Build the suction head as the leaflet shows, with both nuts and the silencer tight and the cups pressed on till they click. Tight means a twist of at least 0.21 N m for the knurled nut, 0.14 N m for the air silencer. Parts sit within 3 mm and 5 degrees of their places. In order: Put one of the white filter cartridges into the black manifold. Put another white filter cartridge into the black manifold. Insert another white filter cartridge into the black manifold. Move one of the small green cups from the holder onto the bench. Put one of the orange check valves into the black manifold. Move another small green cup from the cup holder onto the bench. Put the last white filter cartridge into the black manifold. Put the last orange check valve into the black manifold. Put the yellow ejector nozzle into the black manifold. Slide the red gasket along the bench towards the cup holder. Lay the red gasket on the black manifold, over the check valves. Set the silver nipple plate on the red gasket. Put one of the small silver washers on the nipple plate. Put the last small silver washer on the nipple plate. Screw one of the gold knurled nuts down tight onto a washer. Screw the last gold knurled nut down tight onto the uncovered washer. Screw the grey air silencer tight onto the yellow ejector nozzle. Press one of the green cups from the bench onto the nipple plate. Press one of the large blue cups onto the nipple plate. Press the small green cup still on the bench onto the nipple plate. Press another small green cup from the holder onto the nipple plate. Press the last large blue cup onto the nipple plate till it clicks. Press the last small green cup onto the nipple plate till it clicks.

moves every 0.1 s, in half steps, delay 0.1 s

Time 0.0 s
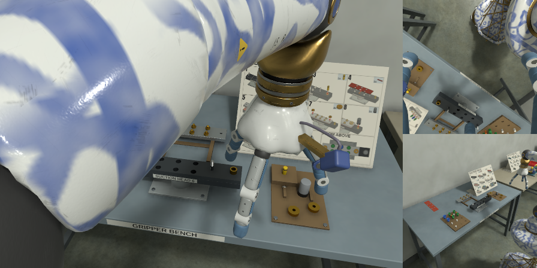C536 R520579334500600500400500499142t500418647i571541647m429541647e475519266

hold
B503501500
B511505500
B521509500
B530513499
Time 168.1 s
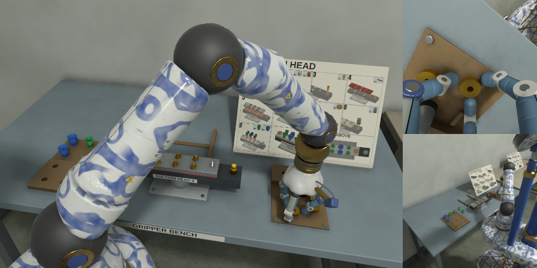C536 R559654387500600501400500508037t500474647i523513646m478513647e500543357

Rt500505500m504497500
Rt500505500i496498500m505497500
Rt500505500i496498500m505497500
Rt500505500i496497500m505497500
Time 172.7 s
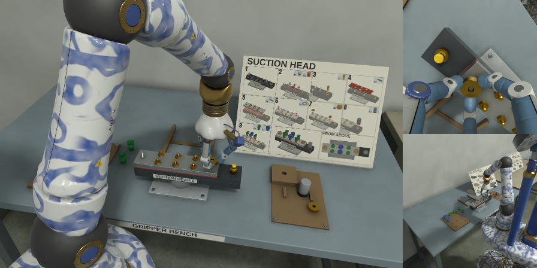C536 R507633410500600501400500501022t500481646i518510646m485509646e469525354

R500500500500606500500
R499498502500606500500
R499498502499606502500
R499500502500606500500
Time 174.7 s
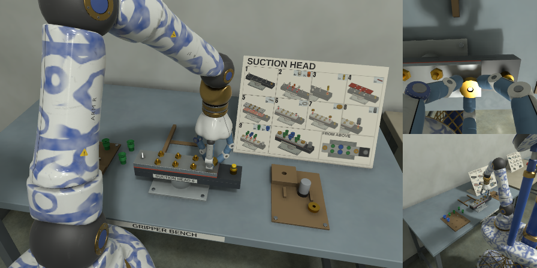C536 R506633410500600501568501427022t500481646i517510646m484509647e458526362

R503498500498606499500
R503498500498606499500
R503498500500606500500
R504498498500606500500i483490490m519491489
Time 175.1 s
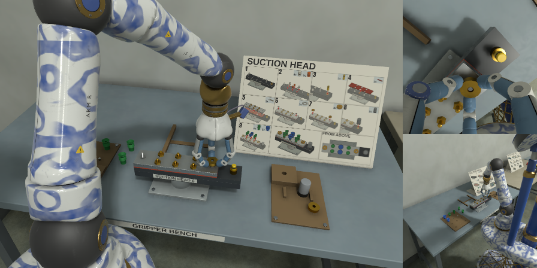C536 R506633410500600500496500400022t500481646i517510646m484509647e455527365

R502498497498606499500
R502498497498598499500e470512525
R502498497500564500500
hold
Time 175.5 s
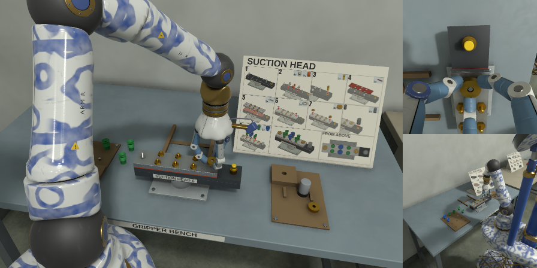C536 R506633410500600501428500430022t500481646i517509646m484509647e450528369

hold
hold
R500500500500500500500
hold
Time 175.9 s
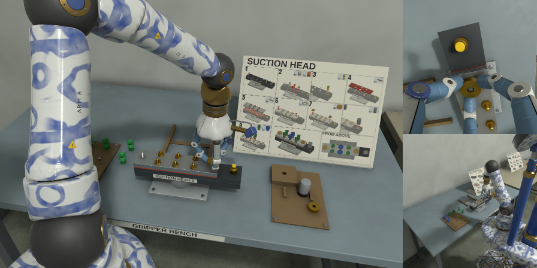C536 R506633410500600501421500439022t500481646i517509646m484509647e449529370

R501498498
hold
Rt500509496i488494495m511494494
Rt500502499i498499499m502499499
R502498497t500499500i501500500m499500500e492502504
Rt500498500i501500500m499500500e489504509
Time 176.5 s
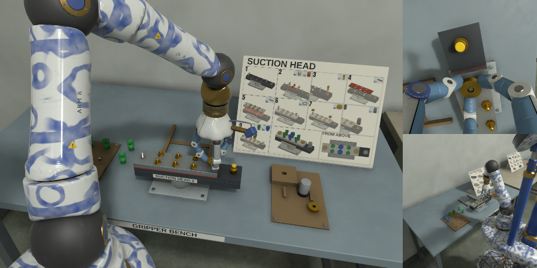C536 R506633410499600501421500439023t500481646i518510646m483510647e449529370

R501498498498482499500t500498500i502501500m500501500e490504507
R500500500498440499500t500498500i503502500m500501499
R498500499500404500500t500495500i504503500m496503499
R501500498500390500500i503502500m496504499
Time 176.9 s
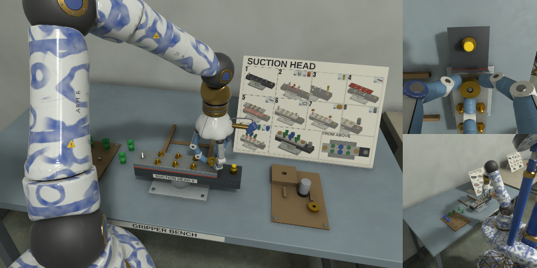C536 R506633410500600500442500419029t500478646i520511646m480511647e448529371

R500498500500390500500m496503500
R499498502500390500500m499501500
R500500500500390500500
R500500500502390501500m500499500
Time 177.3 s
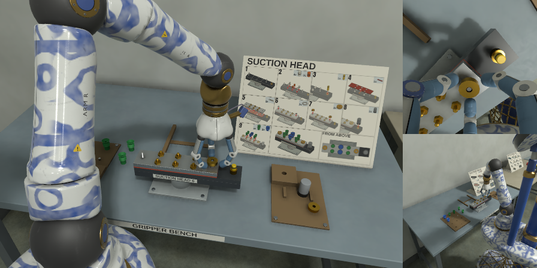C536 R506633410500600500520500402037t500474646i522513646m477514646e453527366

R500498500502388501500
R500498500500388500500
R500500500500390500500
R500500500500390500500
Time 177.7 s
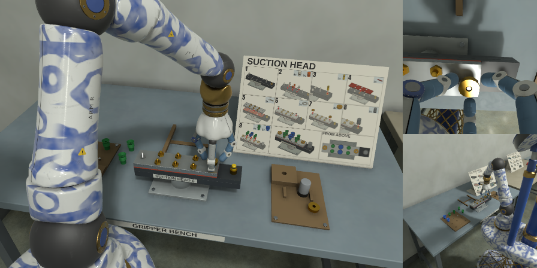C536 R507633410500600501586500449036t500474646i522513646m477513646e457526363

R500498500500390500500
R498498499500388500500
R500500500500390500500
R500500500500390500500
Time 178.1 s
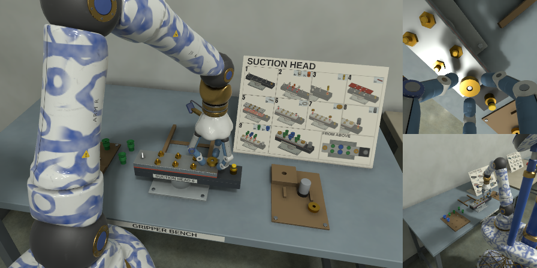C536 R506632410500600501596499529036t500474646i522513646m477513646e459525360

R500500500499390502500
R500500500499390502500
R500500500500388500500
R500498500500388500500
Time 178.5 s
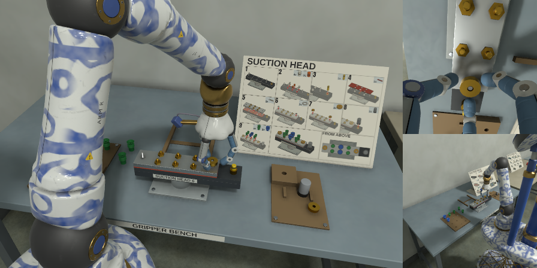C536 R507633410500600500544500590036t500474646i522513646m477513646e462525358

R500498500500388500500
R499498502500390500500
R500500500500390500500
R500500500500390500500
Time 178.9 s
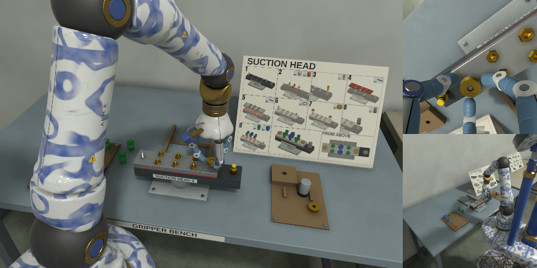C536 R506632410500600500463500593036t500474646i522513646m477513646e464525357

R500500500500390500500
R500498500500390500500
R500498500500390500500
R500500500500390500500
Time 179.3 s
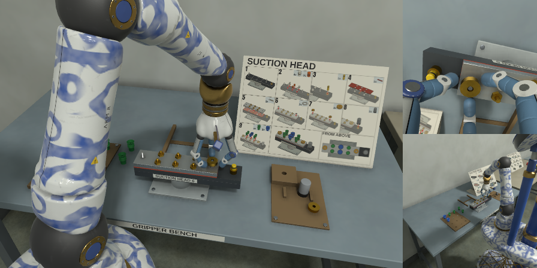C536 R507632410500600500407500537036t500474646i522513646m477513646e466525355

R500500500500390500500
R500500500500388500500
R500498500500406500500
R500498500502448501500
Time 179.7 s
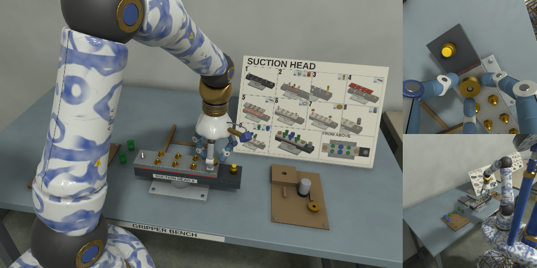C536 R507632410500600500409500458036t500474646i522513646m477513646e468525354

hold
R500500500500498500500
hold
hold
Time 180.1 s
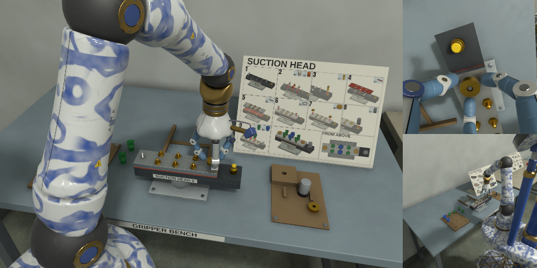C536 R507632410500600501416500445036t500474646i522513646m477513646e469525353

R500500500500502500500t500504500i496498500m503498500
Rt500505500m504498500
Ri496498500m504498500
Rt500505500i496498500m504498500
Rt500505500i496498500m504498500
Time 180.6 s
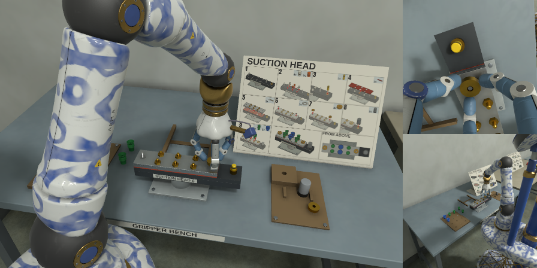C536 R507632410500600501416500446029t500478646i519511646m480511646e469525353

Rt500500501i500499500m504498500
R498500499t500501499i498499499m501499499
R498500499500506500500t500507497i491495496m508496496
R500500500500546500500t500513494i485492492m513493493
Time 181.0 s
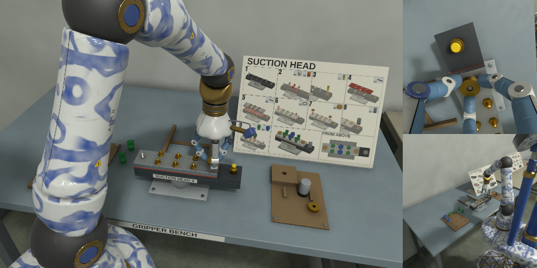C536 R506632410500600501416500446025t500479647i518510647m482510647e469525353

R500500500500588500500i486492493
R500500500500606500500i485493493m513492494
R500498500500610500500t500513494i484492491m514490492
R500498500500612500500t500514493i482491490m516489491
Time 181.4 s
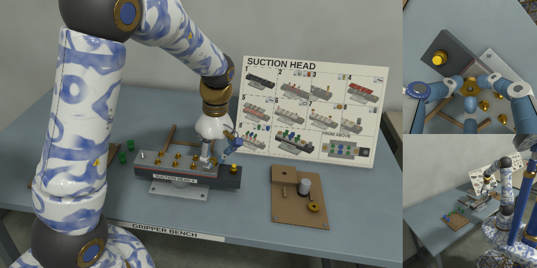C536 R507632410500600501400500506022t500482646i517509646m483510646e467525354

R499500502500610500500t500515493i481491490m517489490
R499500502499610502500
R500498500499612502500
R500498500500612500500
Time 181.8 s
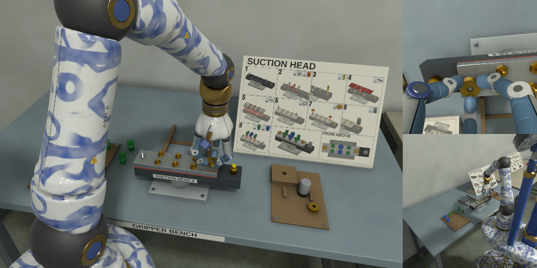C536 R506632410500600500437499577022t500482646i517509646m484510646e466525356

R500498500500610500500
R502498501500610500500
R502498501500612500500
R502498501500612500500
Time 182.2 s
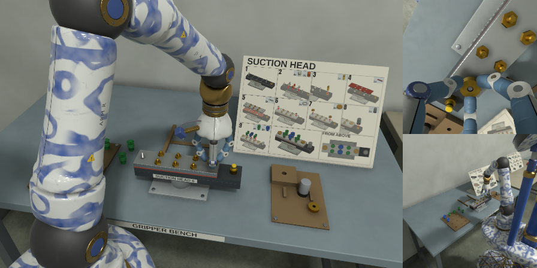C536 R506632410500600501514500599022t500482646i517509646m484510646e464525357

R502498501500612500500i480492490m516488490
R502498501500610500500
R503498500500610500500
R503498500500612500500
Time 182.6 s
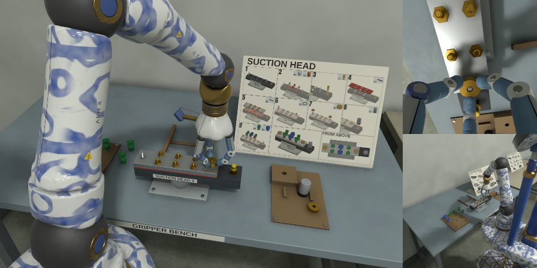C536 R506633410500600501582500557022t500482646i516509646m483509646e461525359

R501498498500612500500
R501498498498610499500
R501498498498610499500
R501498498500612500500
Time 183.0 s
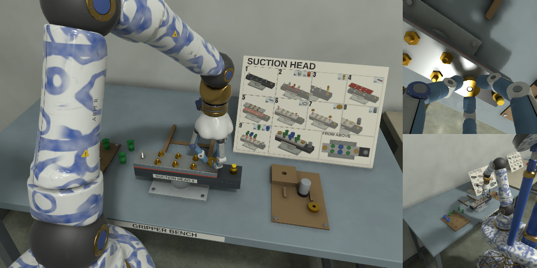C536 R506633410500600500598500478022t500482646i516509646m483509646e459525361

R501498498500612500500
R501498498500612500500
R501498498500610500500
R501498498500610500500
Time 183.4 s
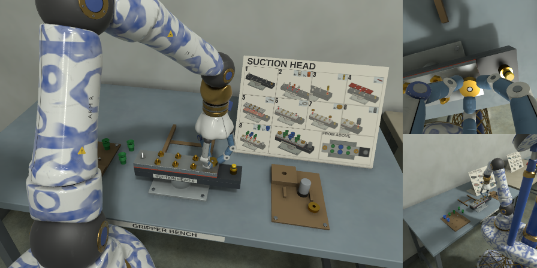C536 R506633410500600501549501413022t500481646i516509646m483509646e456526363

R501498498498610499500
R500498497498610499500
R500498497500610500500
R498498499500612500500
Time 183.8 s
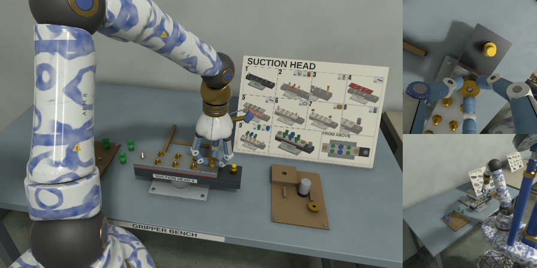C536 R507633410500600501470501405022t500482646i516509646m482509646e452527367

R500498500500604500500e462518535
R500498500500564500500
R500498500500524500500
hold
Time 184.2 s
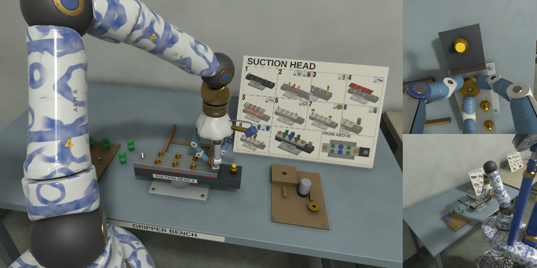C536 R506633410500600501421500438022t500482646i516509646m482509646e446530372

Rt500510495i488495494m513492494
hold
hold
R500496500m513492493
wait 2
Rt500508497i490496496m510494495e491504506
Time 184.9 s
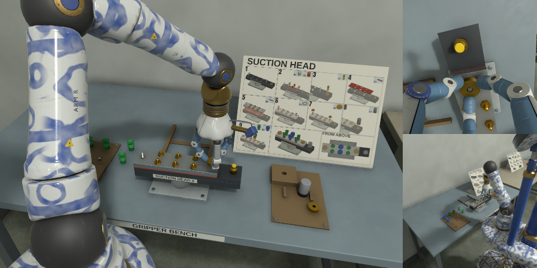C536 R507633410500600501421500438022t500482646i516510646m482509646e446530372

Rt500503499i497498499m504498499
Rt500499500i501500500m499500500e489506509
R500496500500492500500t500499500i501500500m499500500
R500498500498454499500t500498499i501501499m499501499
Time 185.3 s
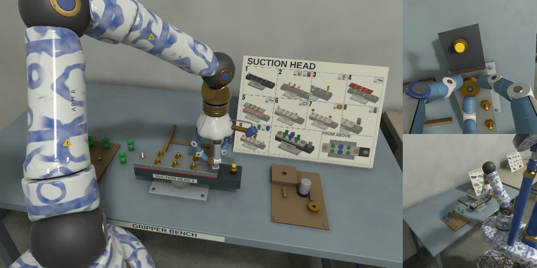C536 R506633410500600501422500438025t500480647i517511647m481510647e445531374

R500500500500414500500t500498499i502501499m498501499
R498500499500394500500t500495500i505503500m496503500
R500500500500390500500m496503500
R500498500500388500500m498502500
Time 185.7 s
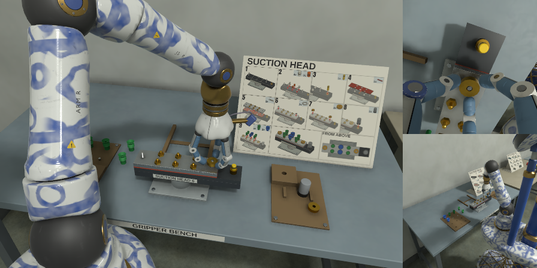C536 R506632410500600500474500404033t500476646i520512646m478512646e448529370

R500498500500390500500t500498500m500501500
R500500500500390500500i501500500
R500500500500390500500
R500500500500390500500
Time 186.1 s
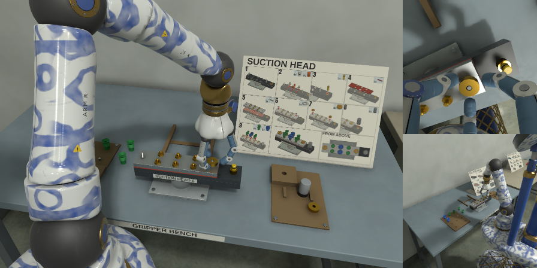C536 R506632410500600500553500415037t500474646i523513647m477513646e453527366

R498500499502388501500
R500498500502388501500
R500498500500390500500
R500500500500390500500
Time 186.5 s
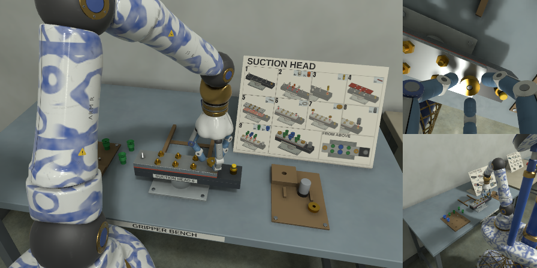C536 R506632410500600501598500482037t500473646i523513647m477513646e457526362

R500500500500390500500
R500500500500390500500
R500500500500388500500
R500500500500388500500
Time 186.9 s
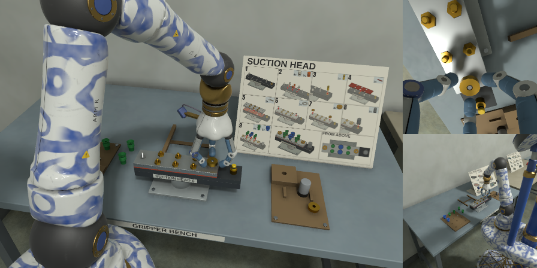C536 R506632410500600501580499560037t500473646i523513647m477513646e460525360

R500498500499390502500
R500498500500390500500
R500500500500390500500
R500500500500390500500
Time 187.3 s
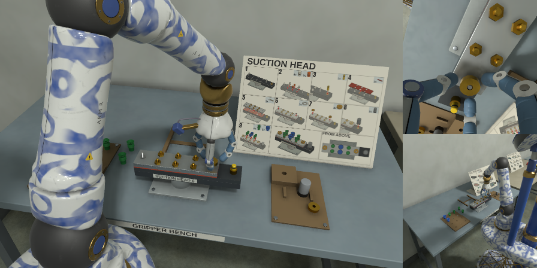C536 R506632410500600501511499599037t500473646i523513647m477513646e462525358

R500500500500388500500
R500498500500388500500
R500498500500390500500
R500500500500390500500
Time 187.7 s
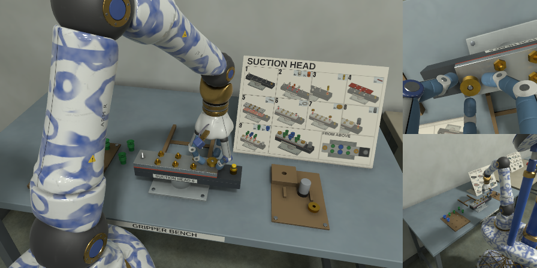C536 R506632410500600500434500575037t500473646i523513647m477513646e464525356

R500500500500388500500
R500500500500390500500
R500500500500390500500
R500500500500388500500
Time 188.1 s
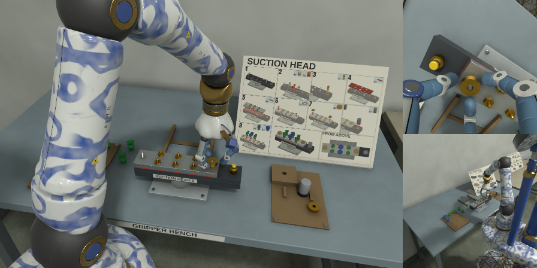C536 R507632410500600500400500503037t500473646i523513647m477513646e466525355

R500498500502396501500
R500498500502434501500
hold
hold
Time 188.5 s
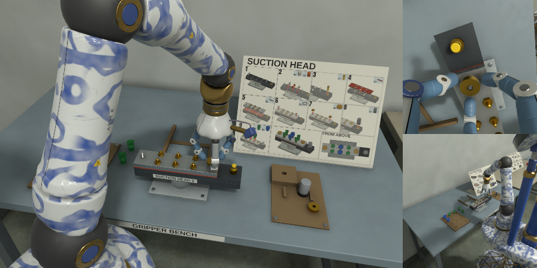C536 R507632410499600501416500445037t500473646i523513647m477513646e468525354

hold
Rt500504500i495497500m504498500
R500502500
Rt500504500m504498500
Rt500504500i495497500m504498500
